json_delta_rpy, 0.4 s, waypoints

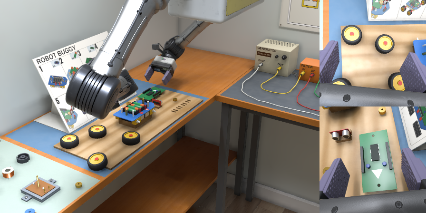R 417 -270 928, -1 85 -53, 100 1 -1, 80. L 311 224 1038, 78 -17 -61, -21 -98 0, 94. Base. Camera -602 1199 1672, 51 -74 -44, -83 -56 -1

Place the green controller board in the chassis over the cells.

{"right": {"position": {"x": 0.1, "y": -0.1, "z": -45.6}, "rotation": {"roll": -0.4, "pitch": -0.3, "yaw": 0.0}}}
